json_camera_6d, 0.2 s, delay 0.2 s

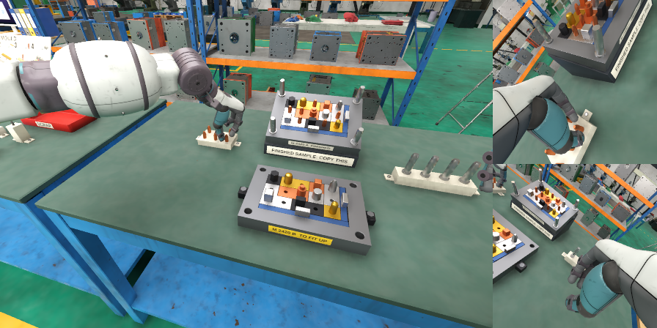R 416 45 357, 0 79 61, 11 -61 79, 23, tips 21 37 153, 33 79 155, 9 80 155. L -64 -100 746, -14 70 70, -72 42 -56, 10, tips 22 -37 153, 24 -79 155, 8 -55 92. Base. Camera 425, 0 -79 -61
{"right": {"position": [0.416, 0.045, 0.357], "rotation": [-0.994, -0.067, 0.089, 0.112, -0.607, 0.787], "gripper": 0.023, "thumb": [0.021, 0.037, 0.153], "index": [0.033, 0.079, 0.155], "middle": [0.009, 0.080, 0.155]}, "left": {"position": [-0.064, -0.100, 0.746], "rotation": [0.683, 0.580, -0.444, -0.718, 0.420, -0.555], "gripper": 0.010, "thumb": [0.022, -0.037, 0.153], "index": [0.024, -0.079, 0.155], "middle": [0.008, -0.055, 0.092]}, "base": [0.000, 0.000, 0.000]}

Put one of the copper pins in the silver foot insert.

{"right": {"position": [0.416, 0.045, 0.357], "rotation": [-0.994, -0.067, 0.089, 0.112, -0.607, 0.787], "gripper": 0.023, "thumb": [0.021, 0.036, 0.153], "index": [0.033, 0.079, 0.155], "middle": [0.009, 0.080, 0.154]}, "left": {"position": [-0.064, -0.095, 0.750], "rotation": [0.683, 0.581, -0.443, -0.718, 0.422, -0.553], "gripper": 0.000, "thumb": [0.022, -0.044, 0.153], "index": [0.025, -0.070, 0.155], "middle": [0.008, -0.055, 0.093]}, "base": [0.000, 0.000, 0.000]}
